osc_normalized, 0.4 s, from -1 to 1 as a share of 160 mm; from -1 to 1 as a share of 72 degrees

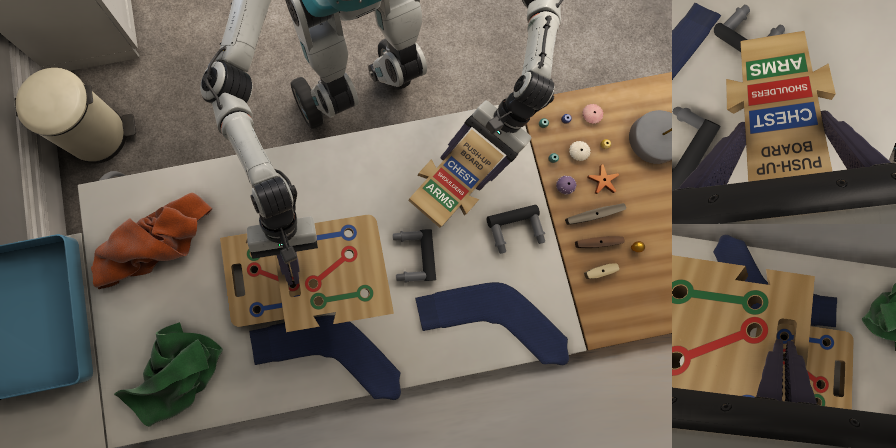R 668 -499 165, 46 -15 -88, -28 -96 1, 4. L 604 -27 82, 20 -49 -85, -93 -38 0, 100. Base. Camera 781 -445 1282, -16 7 -99, 43 90 0

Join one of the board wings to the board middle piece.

[0.002, -0.002, 0.002, 0.000, 0.000, 0.000, 0.53, -0.122, -0.259, -0.017, 0.003, 0.006, 0.326, -0.25, 0.000, 0.000, 0.000]
